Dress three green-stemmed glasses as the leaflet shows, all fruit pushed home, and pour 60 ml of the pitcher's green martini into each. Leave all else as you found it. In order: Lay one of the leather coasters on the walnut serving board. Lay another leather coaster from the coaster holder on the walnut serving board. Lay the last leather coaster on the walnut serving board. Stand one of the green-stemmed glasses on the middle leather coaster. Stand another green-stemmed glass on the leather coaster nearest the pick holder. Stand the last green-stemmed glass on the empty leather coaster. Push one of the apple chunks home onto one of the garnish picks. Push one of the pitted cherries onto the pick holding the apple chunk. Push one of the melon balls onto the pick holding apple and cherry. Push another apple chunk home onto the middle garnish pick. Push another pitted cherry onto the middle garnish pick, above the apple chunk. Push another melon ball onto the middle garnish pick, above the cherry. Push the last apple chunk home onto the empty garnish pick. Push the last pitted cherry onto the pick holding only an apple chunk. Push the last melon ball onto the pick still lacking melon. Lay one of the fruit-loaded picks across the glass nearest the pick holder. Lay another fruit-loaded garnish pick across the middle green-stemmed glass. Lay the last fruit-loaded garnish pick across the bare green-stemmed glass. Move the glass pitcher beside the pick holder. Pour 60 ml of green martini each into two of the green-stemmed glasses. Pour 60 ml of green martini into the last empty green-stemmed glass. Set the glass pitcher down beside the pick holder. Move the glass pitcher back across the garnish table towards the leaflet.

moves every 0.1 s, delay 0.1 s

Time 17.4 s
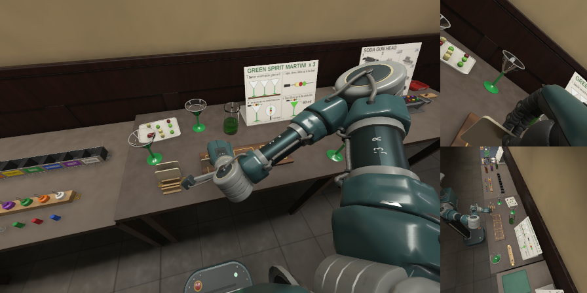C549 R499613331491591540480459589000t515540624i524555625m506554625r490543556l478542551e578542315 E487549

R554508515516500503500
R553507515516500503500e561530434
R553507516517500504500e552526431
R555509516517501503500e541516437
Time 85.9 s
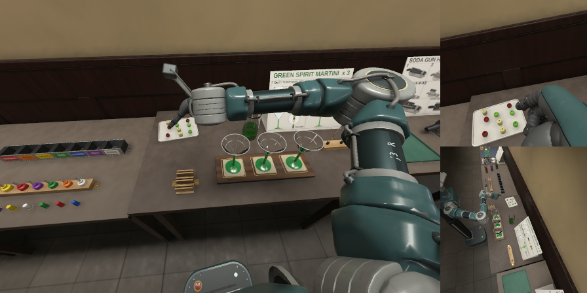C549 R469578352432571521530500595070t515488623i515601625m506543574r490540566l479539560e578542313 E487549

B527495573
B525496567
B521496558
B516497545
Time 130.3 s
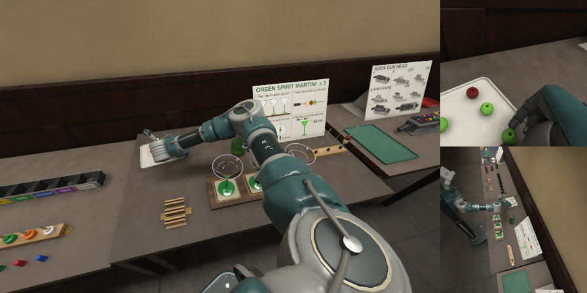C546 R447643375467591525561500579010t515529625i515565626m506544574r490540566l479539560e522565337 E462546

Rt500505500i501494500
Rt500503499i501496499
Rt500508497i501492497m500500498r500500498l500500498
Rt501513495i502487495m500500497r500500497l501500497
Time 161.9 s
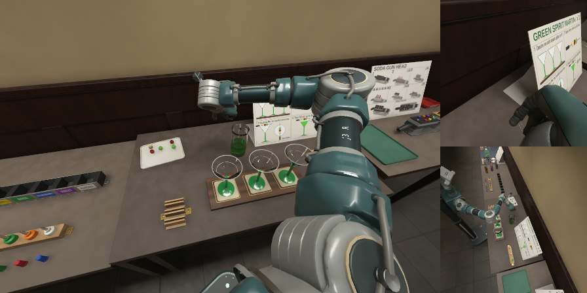C546 R499598388475591534581500559018t515524624i515570626m507543574r490541566l478540559e567541330 E462546

R448524503500497500500
R448524503501497500500
R449525503501497500500
R449524503500497501500
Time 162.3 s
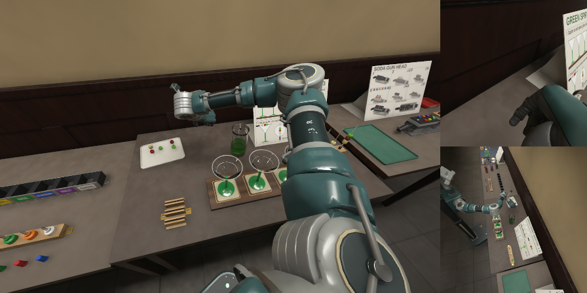C546 R477609390474591533578500562018t515524624i515570626m507543574r490541566l478540559e546542337 E462546

R449524503500497500500e449512502
R449525503500497500500
R450524503501497500500
R455521503501497501500
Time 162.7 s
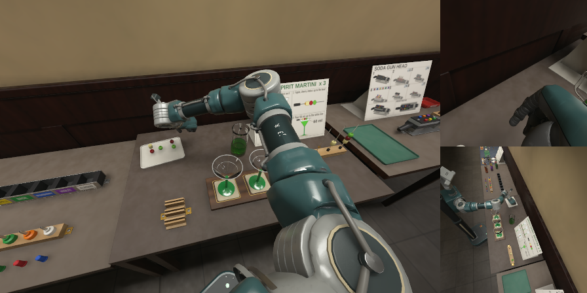C546 R457619392473591531576500565018t515524624i515570626m507543574r490541566l478540559e525547338 E462546

R462518502
R478511501500498500500
R492503499500499500500
R500498499
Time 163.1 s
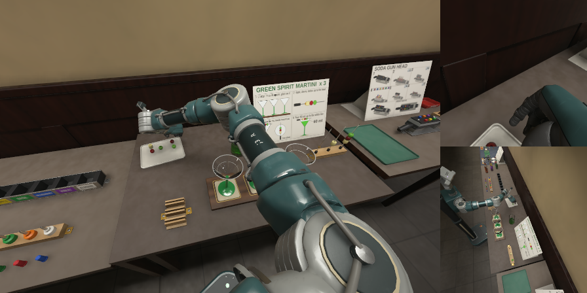C546 R441627393472591531574500568018t515524624i515570626m507543574r490541566l478540559e510554335 E462546

hold
hold
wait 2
R501499498
hold
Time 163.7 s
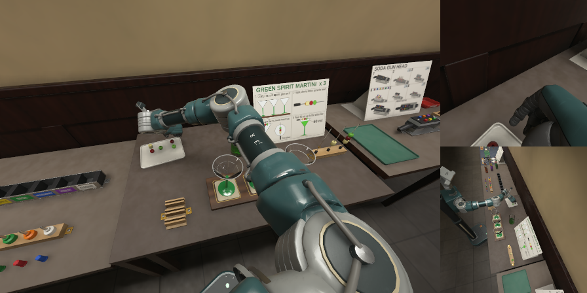C546 R441626393471591531573500568018t515524624i515570626m507543574r490541566l478540559e510554335 E462546

hold
hold
R497510501
R495522503e487513495
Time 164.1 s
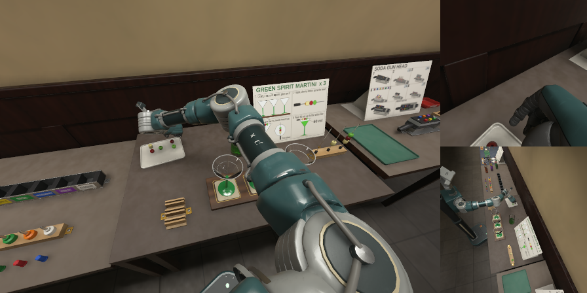C546 R441626393471591531574500568018t515524624i515570626m507543574r490541566l478540559e510554335 E462546

R493530504
R493528505
R494526504
R495520504
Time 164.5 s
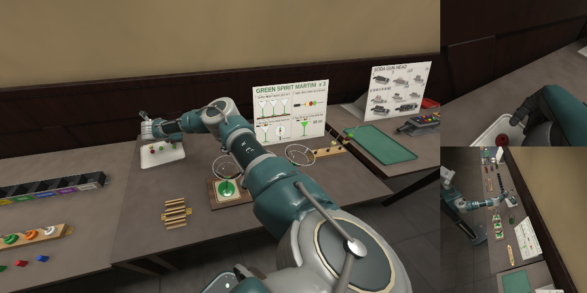C546 R438639395471591530573500568018t515524624i515570626m507543574r490541566l478540559e504562333 E462546

R497511502
R499503500
hold
Rt500503500i500496500
Rt500505500i500494500
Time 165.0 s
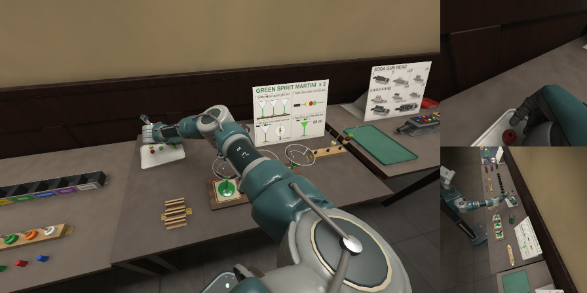C546 R437643397471591531573500568018t515524624i515570626m507543574r490541566l478540559e501566331 E462546

Rt500505500i500494500
Rt500504500i500493500
Rt500504500i500493500
Rt500504500i501493500
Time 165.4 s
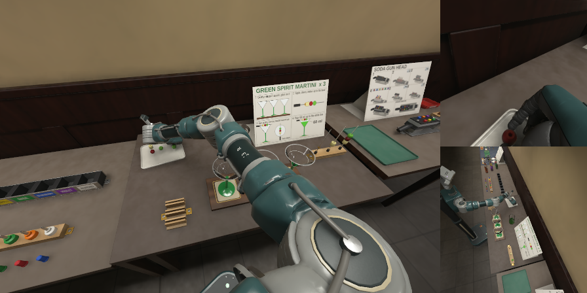C546 R437643397471591531573500568009t515529624i516563626m507543574r490541566l478540559e501566331 E462546

Rt500501500i500497499
Rt500506498i501493497m500500499r500500499
Rt501511497i502489496m500500497r500500497l501500498
Rt501514496i502487496
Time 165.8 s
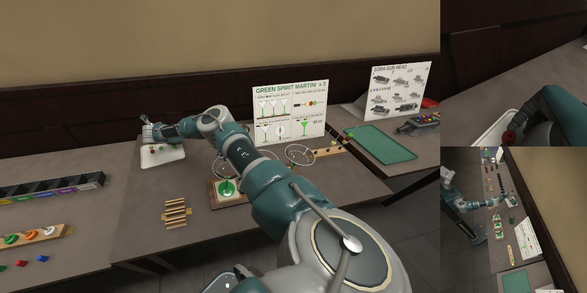C546 R437643397471591531573500568007t515529624i516559625m507543573r490541565l478540559e501566331 E462546

Ri502488496m500500497r500500497l501501497
Ri502487496m500500497r500500497
Rt501513496m500500497l501500498
Rm500500497r500500497l500500498
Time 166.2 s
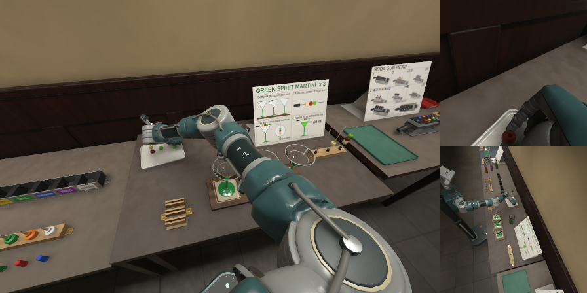C546 R437643397471591531573500568006t515531624i516559626m507543569r490541561l479540556e501566331 E462546

hold
Rm500500497r500501497l500500498
hold
Rm500500497r500501498l500501498
R501499499
hold
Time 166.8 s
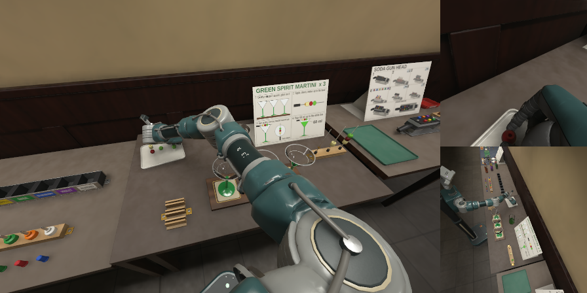C546 R437643397471591531573500568005t516531624i516559626m507544565r490541558l478541553e501566331 E462546

Rm500501499r500501499l500501499
R500499498
hold
R501492498
R501479498
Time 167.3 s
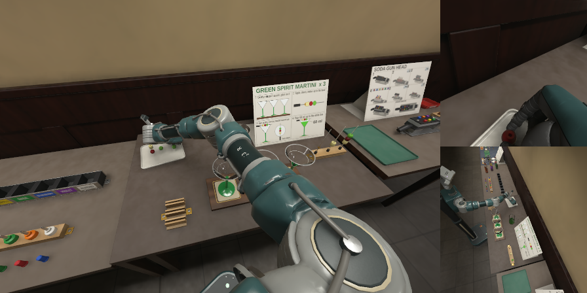C546 R437643397471591531573500568006t516531624i516559626m507545563r490542556l478542551e501566331 E462546

R508467498e513478508
R520463496500501500500
R534463495500502500500
R543466494500503500500
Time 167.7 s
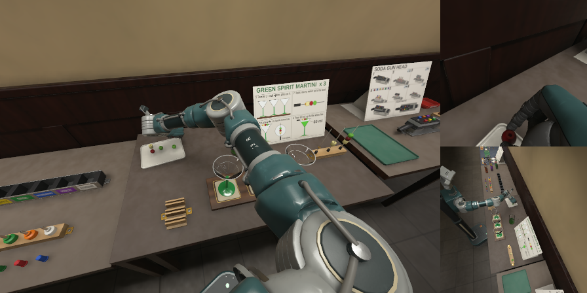C546 R443630396471591531574500567006t516531624i516559626m507545563r490542556l478542551e508558334 E462546

R548467493500503500500
R549468493500503500500e550476504
R549468493
R549468492499503499500
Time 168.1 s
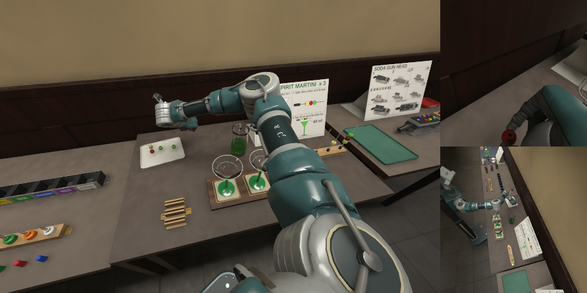C546 R462616394472590533577500564006t516531624i516559626m507545563r490542556l478542551e528547338 E462546

R549468493499503499500
R548468493500503500500
R549468493500503500500e548489489
R549468493500503499500
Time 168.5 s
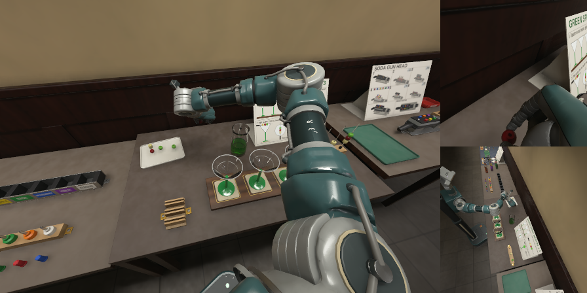C546 R482604392473590534579501561006t516531624i516559626m507545563r490542556l478542551e549541336 E462546

R549469493500503499500
R549472493
R550474493500503500500
R552477492500503500500
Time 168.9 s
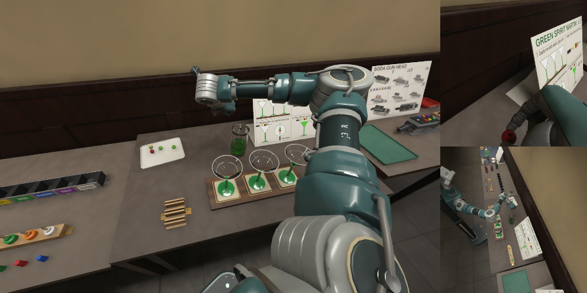C546 R502592389475591534581500559006t516531624i516559626m507545563r490542556l478542551e568540330 E462546

R552480492500503500500
R553484492500503499500t502512496r500501499
R554487492500503499500
R555490492500503500500
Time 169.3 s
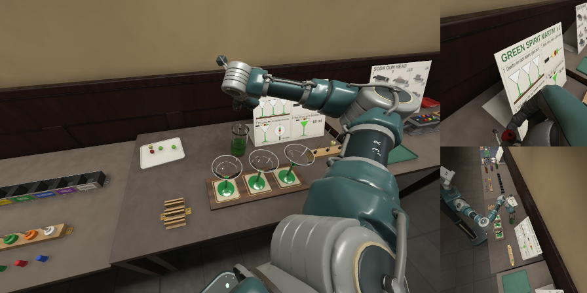C546 R524584387477591535583500555006t516531624i516559626m507545563r490543556l478542551e585545320 E462546

R556493492500503500500
R556495492500503500500
R556498492e524530466
R557499492500503500500e522532465
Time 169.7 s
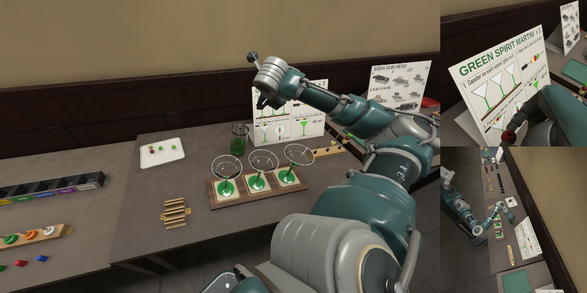C546 R547582384477591536585501552006t516531624i516559626m507545563r490543556l478542551e599555306 E462546

R558500491500503500500
R558500491500503499500
R558500491500503499500
R557499492500503499500e509522471
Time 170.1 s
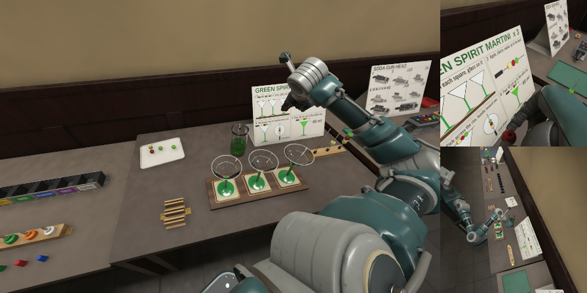C546 R570582382479591536587501549006t516531624i516559626m507545563r490543556l478542551e607567292 E462546

R557499492501503500500
R557499492501503500500
R558500491500503499500
R557500492500503499500e502511483
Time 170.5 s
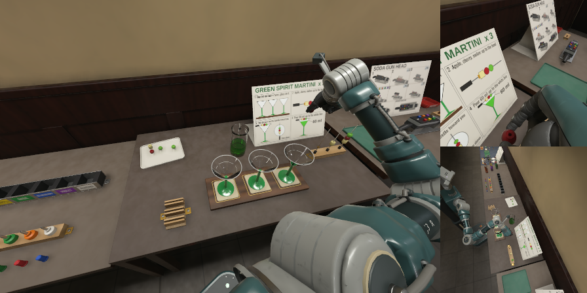C546 R594582379480591537589501546006t516531624i516559626m507545563r490543556l478542551e610575281 E462546

R556501492500503500500
R555503493501503500500
R553506493501503500500
R551510493500503499500
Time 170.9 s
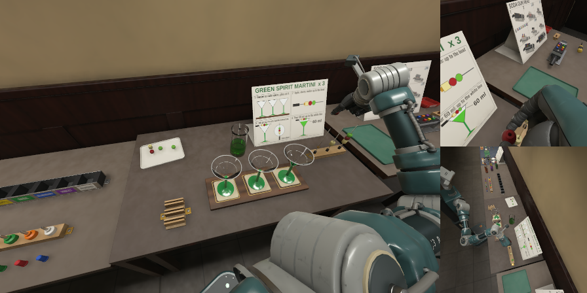C546 R618583377482591538591501542006t516531624i516559626m507545563r490543556l478542551e611579274 E462546

R542516494500503499500e499508493
R530523495500503499500e499508493
R516521497e499507494
R506511498
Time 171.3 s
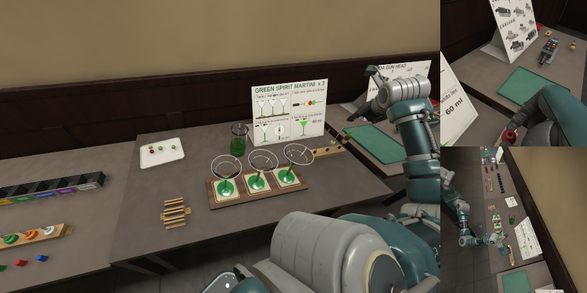C546 R634591375483591538592501539006t516531624i516559626m507545563r490543556l478542551e611581270 E462546

hold
hold
hold
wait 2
R497500501
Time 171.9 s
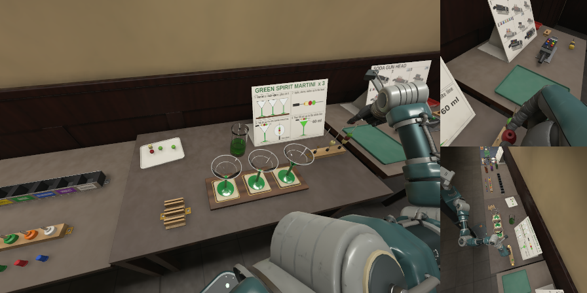C546 R635592374484591539592500539006t516531624i516559626m507545563r490543556l478542551e611582269 E462546

hold
hold
hold
R498502503
R497504506
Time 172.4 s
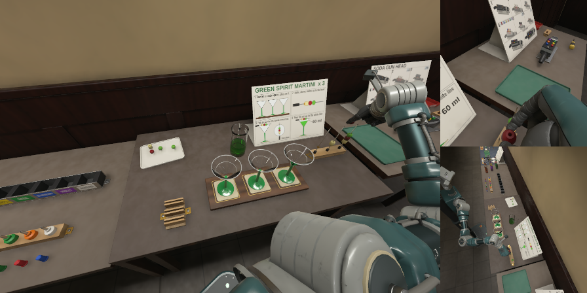C546 R634592375484591539592500539006t516531624i516559626m507545563r490543556l478542551e611582269 E462546

R498507508
R499508506t500512497
R500509504
R501508502
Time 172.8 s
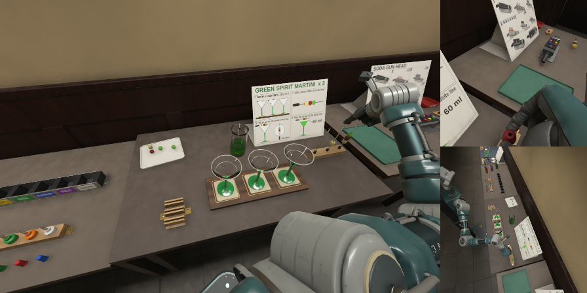C546 R634595378484591538592500539006t516531624i516559626m507545563r490543556l478542551e610582271 E462546

R502508501
R502508501
R501505500
hold
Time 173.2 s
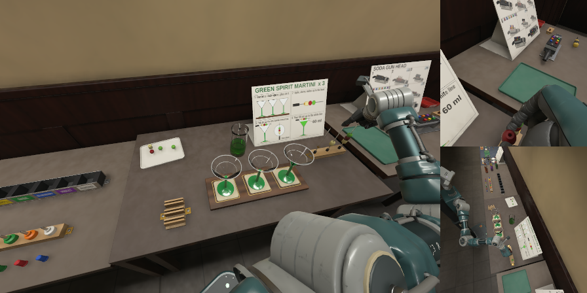C546 R635599379484591538592500539006t516531624i516559626m507545563r490543556l478542551e610582271 E462546

hold
hold
Rt502520493i503479491r499500501
R499503500t503530488i505470485
R498519499t503531487i506469484
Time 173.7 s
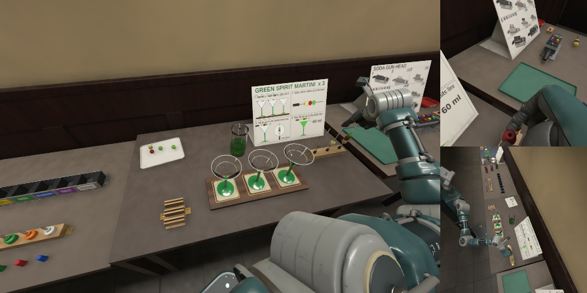C546 R635599379484591539592500539006t516531624i516559626m507545563r490543556l478542551e610582271 E462546

R497536499t503531487e496513495
R498544498i506469484r500500499
R499535501
R498526499
